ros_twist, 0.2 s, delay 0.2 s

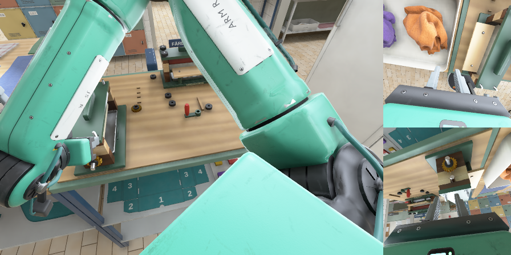R 498 -63 172, 60 -48 -64, 63 78 0, 35. L 705 48 240, 1 -1 -100, -51 -86 0, 34. Base. Head -44 47. Camera 112 -53 534, 49 -47 -73, -69 -72 0

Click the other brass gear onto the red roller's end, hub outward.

right_twist: {linear: {x: 0.141, y: -0.209, z: -0.017}, angular: {x: 0.88, y: 0.64, z: -0.82}}
right_gripper: {position: 0.035}
left_twist: {linear: {x: 0.001, y: -0.004, z: -0.001}, angular: {x: 0.00, y: 0.00, z: 0.00}}
left_gripper: {position: 0.034}
cmd_vel: {linear: {x: 0.000, y: 0.000}, angular: {z: 0.00}}
head: {pan: 0.00, tilt: 0.00}
